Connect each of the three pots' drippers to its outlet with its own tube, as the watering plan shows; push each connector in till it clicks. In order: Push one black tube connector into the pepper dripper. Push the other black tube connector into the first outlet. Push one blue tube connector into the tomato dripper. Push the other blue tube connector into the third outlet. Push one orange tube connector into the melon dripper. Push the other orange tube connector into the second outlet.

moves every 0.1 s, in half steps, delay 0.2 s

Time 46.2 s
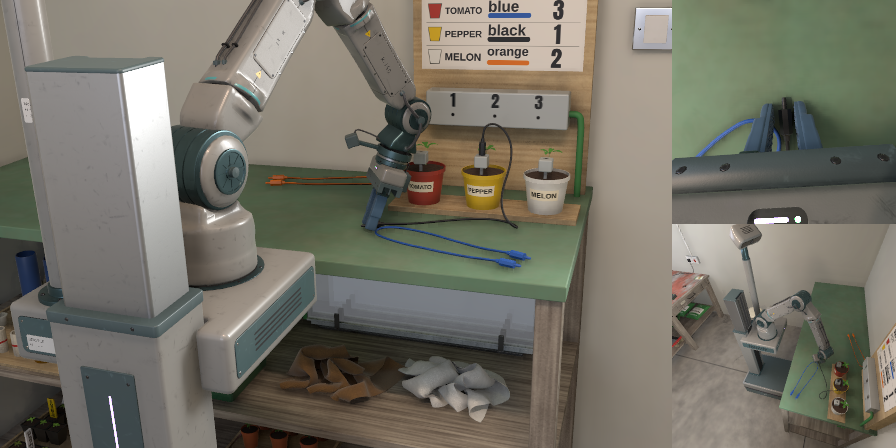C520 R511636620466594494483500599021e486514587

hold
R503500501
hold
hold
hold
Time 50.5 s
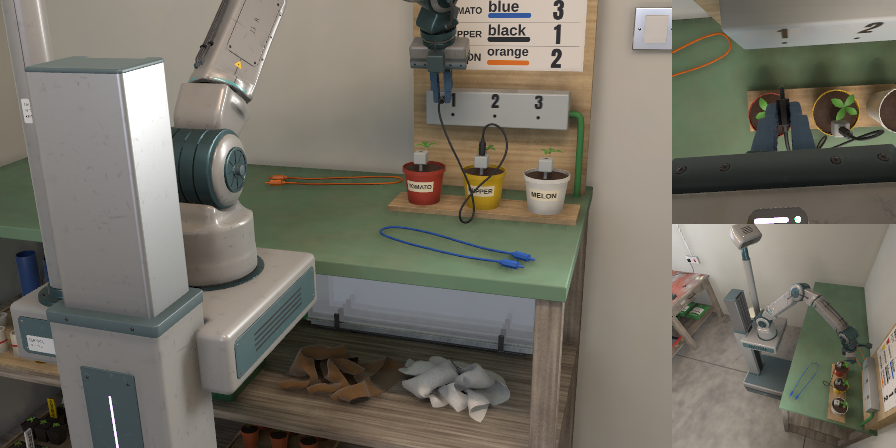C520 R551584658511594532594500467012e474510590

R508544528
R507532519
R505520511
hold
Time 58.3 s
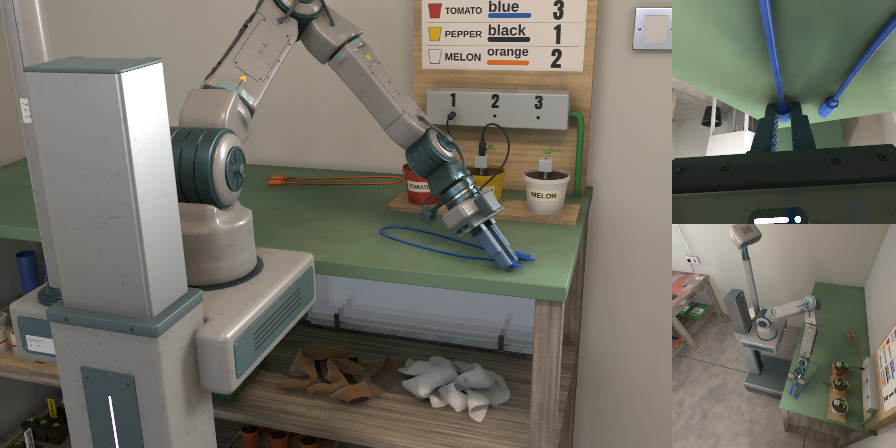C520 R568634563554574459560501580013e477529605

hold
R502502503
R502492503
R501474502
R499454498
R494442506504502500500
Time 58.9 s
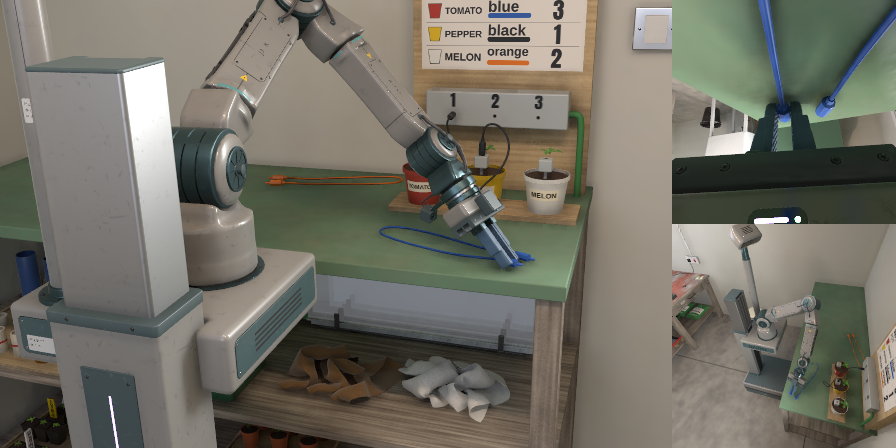C520 R568632564554574460559500580013e477526603

R489438516511506498500
R476440533522512498500
R464444552536516497500
R451448574547522497500e453426435
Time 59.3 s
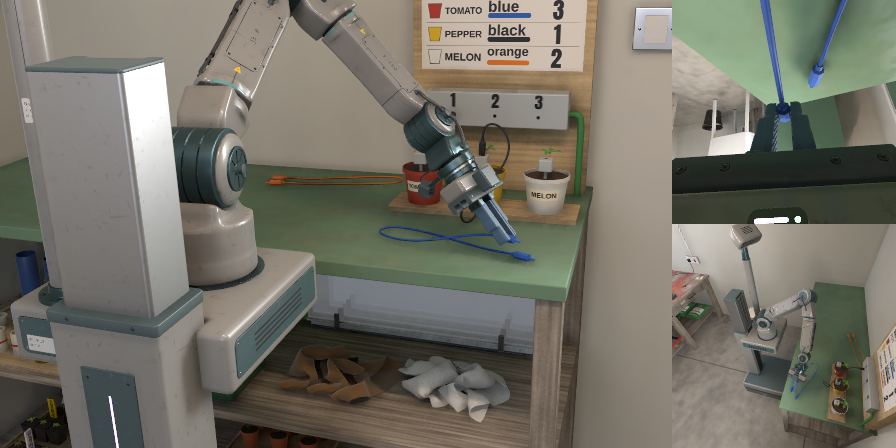C520 R566622566553576462561496579013e473518598

R442450589556528496500
R438450598562530498500
R436448599564532501500
R438448598561532505500
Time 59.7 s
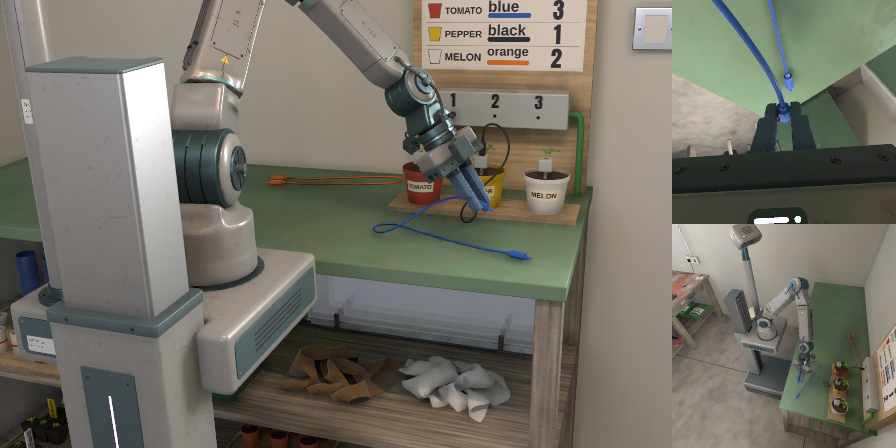C520 R554610584551585485574466558013e462500582

R436448599561532508500
R437448601562532509500
R436448599562532514500
R438448598561532516500
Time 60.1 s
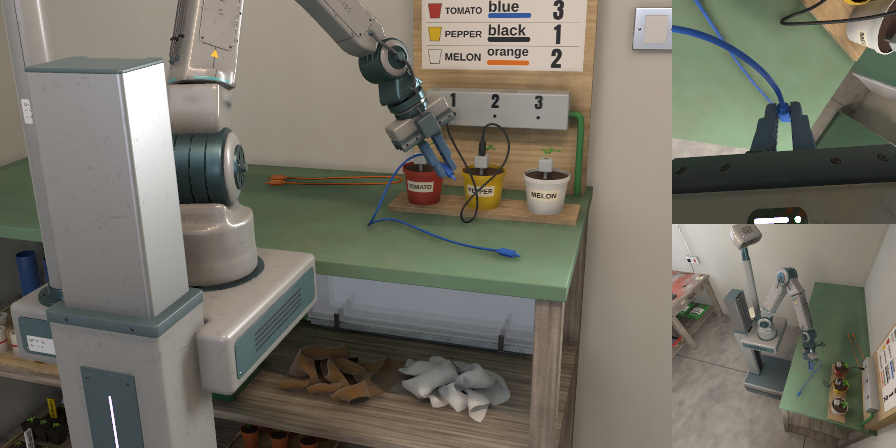C520 R542600603547587511585452522013e454491568

R442452601559532520500
R451464605557530521500
R463478604555528521500
R479490581543522516500
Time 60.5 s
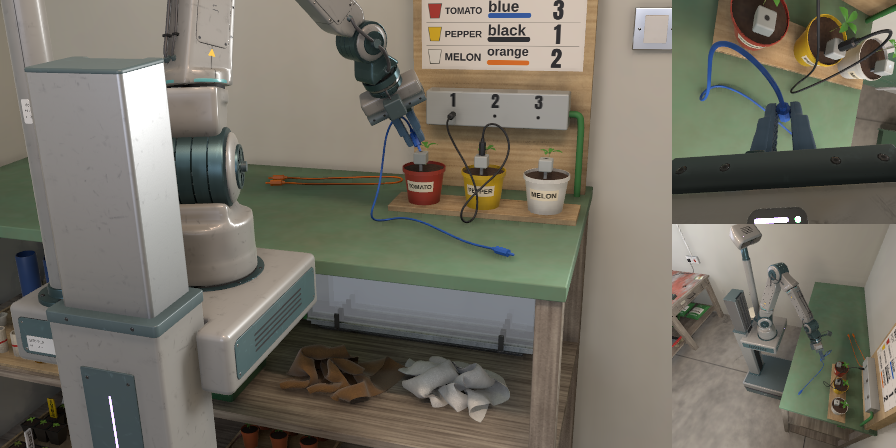C520 R531592621542584534591459487013e453488559

R490500553529514513500
R496504533518508510500
R501508528515506510500
R500508531514506508500
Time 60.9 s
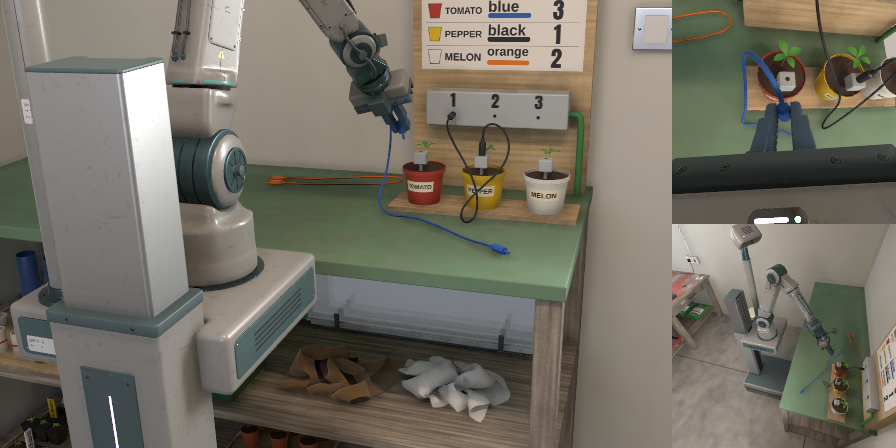C520 R527590636539577551591477465013e461488556

R502508529516506507500
R503506531517506508500e576514475
R513510529521508511500e594522471
R522514533522510513500e602532471
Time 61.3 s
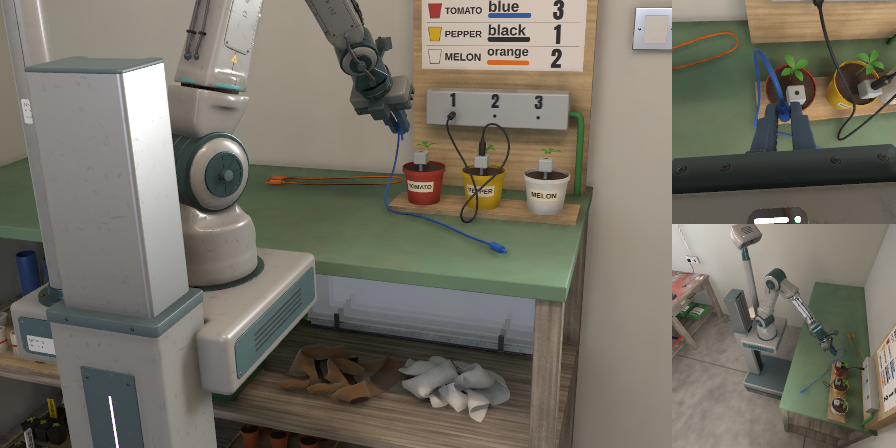C520 R528592642538573557590486459013e473490553

R529514529522508513500e599536470
R536508513517506508500
R538502500
R529502494504502502500
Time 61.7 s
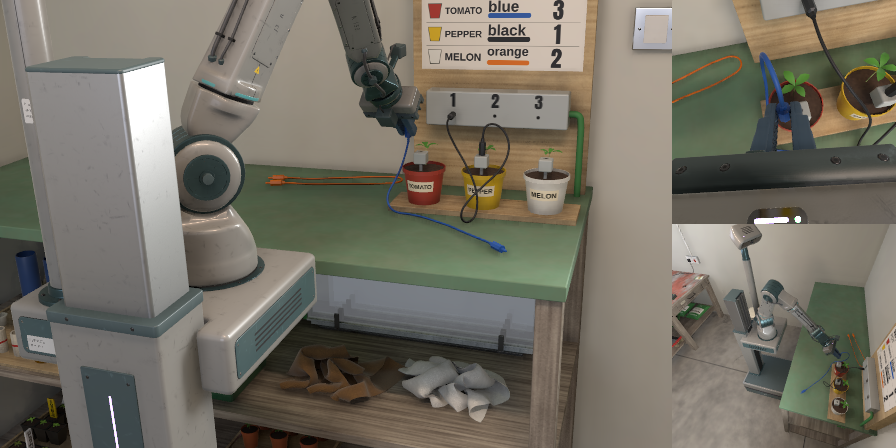C520 R532595647536569563588498453013e487495549

R517500497
hold
hold
hold
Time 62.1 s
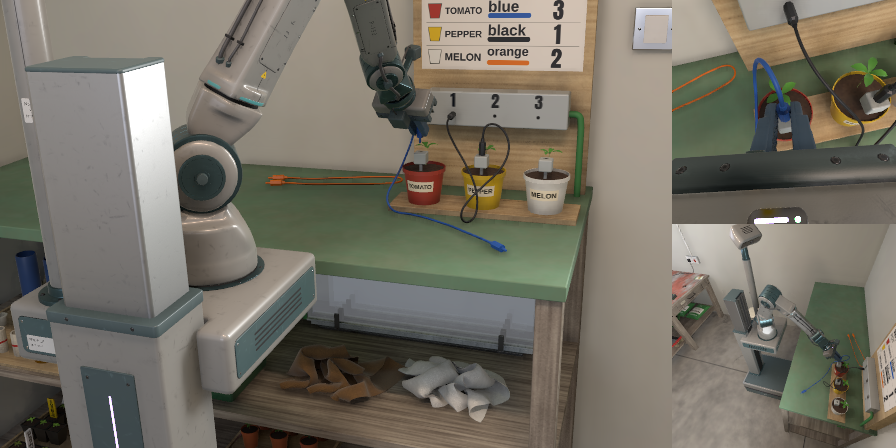C520 R538595646536567565588500452013e494497546

R498510501
R497520499
R497524499502500499500
R500520500
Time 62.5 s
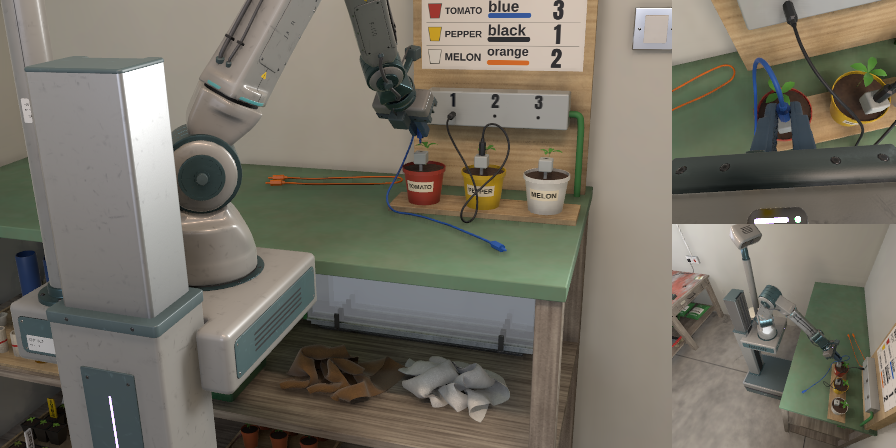C520 R538597646536567565588500452013e495498546

R500514500
R500512500
hold
hold
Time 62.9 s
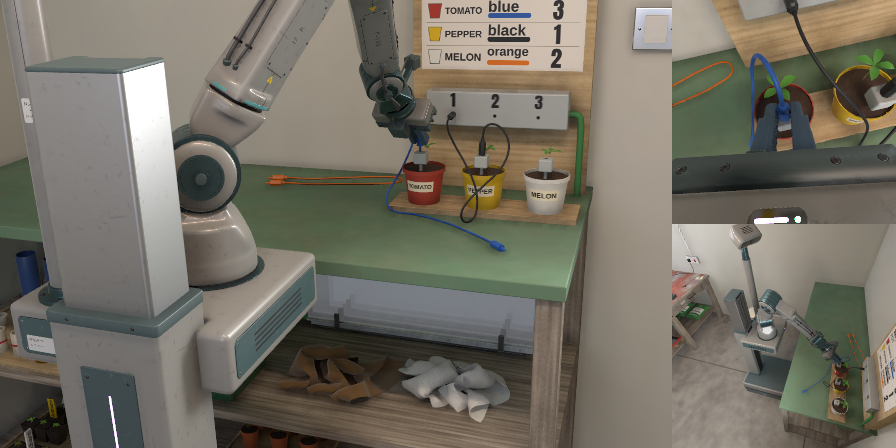C520 R537600646536567565588500452013e499501546

hold
hold
R500510500
R500518500
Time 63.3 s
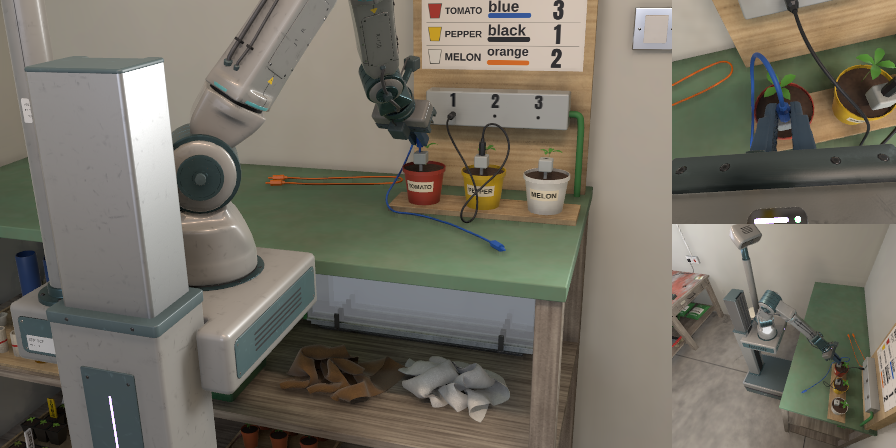C520 R537600646536566566588500452013e499501546

R500524500
R500530500
R500532500
hold
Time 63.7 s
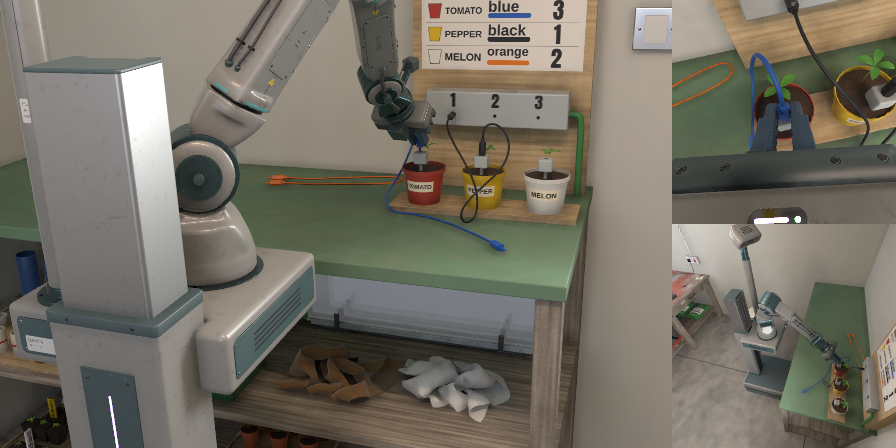C520 R537600646537565567588499452013e501502545

hold
R500526500
R500520500
R500512500
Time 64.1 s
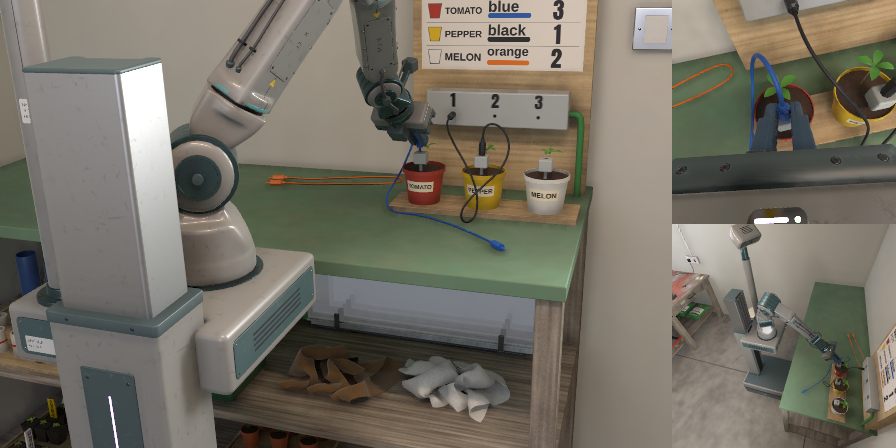C520 R537600646538564567588499452013e502503545

R500504500
R502498503
R502494508
R502498508
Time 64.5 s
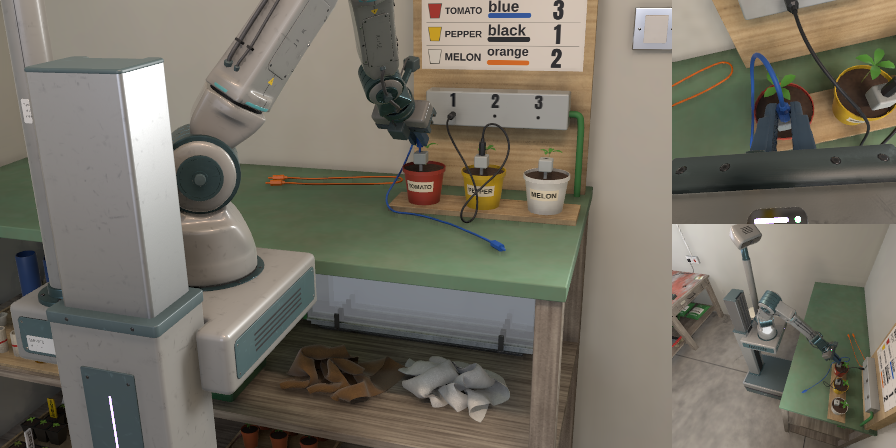C520 R538600646536566566588500452013e499501546

R503504505
R503510501
R503510501
R499506498
